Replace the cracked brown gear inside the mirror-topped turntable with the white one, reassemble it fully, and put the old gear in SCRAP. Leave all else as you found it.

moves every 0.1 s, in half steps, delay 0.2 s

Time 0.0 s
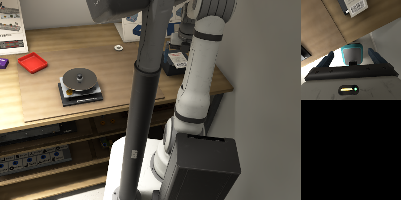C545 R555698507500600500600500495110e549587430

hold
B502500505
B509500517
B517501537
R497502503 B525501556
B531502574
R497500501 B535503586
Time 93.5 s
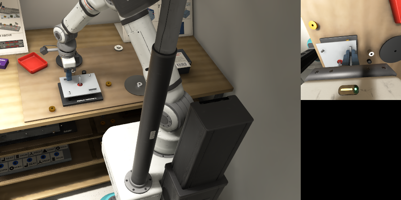C545 R440729503500600500466500594005e491604464

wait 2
R500478500
R500456500
R500438500
R502432501
R505436509
R511446520
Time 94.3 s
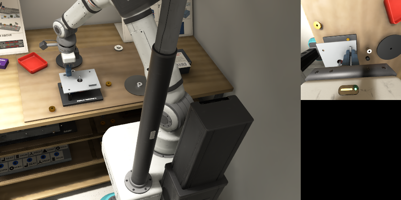C545 R440719504500600500466500594005e496599460

R525466546
R541486574
R549506590
R552518594
R551530591
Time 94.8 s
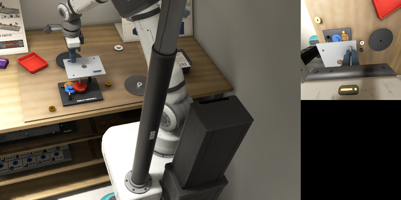C545 R447710516500600500466500594005e502598464

R550538588
R547548585
R545558580
R539570568
R534578557
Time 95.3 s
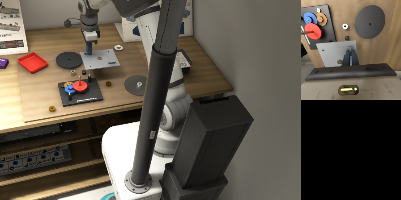C545 R460720540500600500466500594005e503607480

R521574536
R510562518
R502542505
R500526500
R501512498
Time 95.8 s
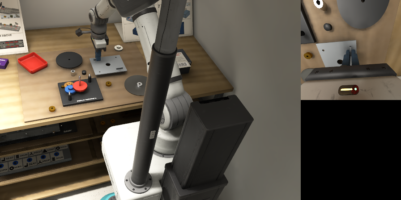C545 R466739551500600500466500594005e501618491

R501502498
hold
hold
R501500498
R501500498500500500517
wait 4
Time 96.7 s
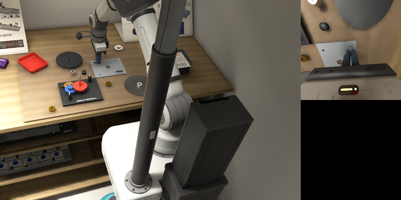C545 R466741551500600500466500594005e501619492

hold
hold
hold
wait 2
R500482500
R499460497500500500516
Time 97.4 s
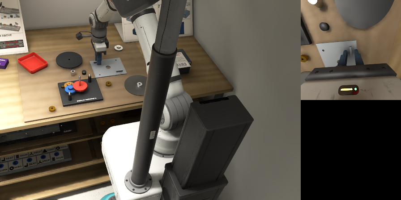C545 R466741550500600500466500594022e501619492

R496440480
R491430461500500500528
R485430441
R481440426500500500524
R479450416
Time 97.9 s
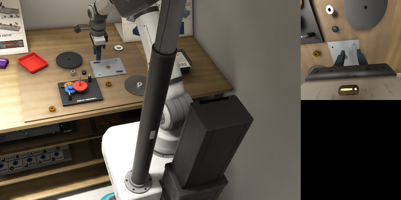C545 R465727545500600501466499594042e503611485

R478456413498500499517
R477464411
R477470406498500499504
R477476404
R477484406
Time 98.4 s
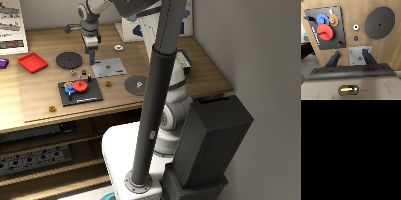C545 R458715519500600500466500594074e505597465

R477498411
R479508420
R487520446
R494524475
R499518493
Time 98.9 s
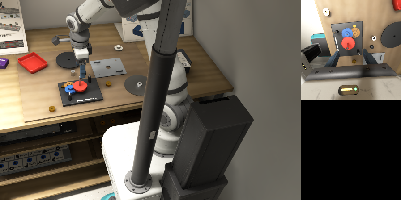C545 R453715498500600500466500594074e505593454

hold
hold
R500500500
hold
hold
hold
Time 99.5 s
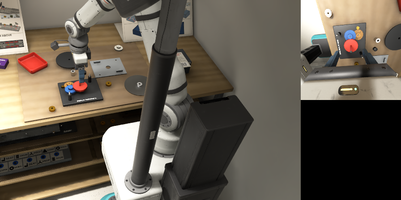C545 R452717497500600500466500594074e504594455

R500520500
R500540500
R500556500
R500560500
R502552501
R502538501
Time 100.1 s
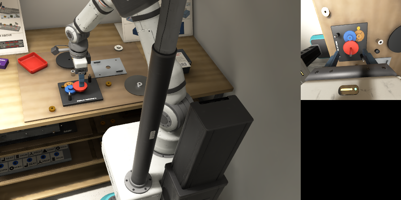C545 R452726497500600500466500594074e498598459

R500518500
hold
R500500500
R500500500500500500460
R500500500500500500460
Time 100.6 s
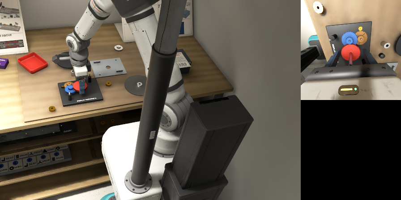C545 R452733497500600500466500594074e495600461

R500500500500500500460
R501500498500500500460
R500498500500500500460
R500498500500500500490
R500500500500500500490
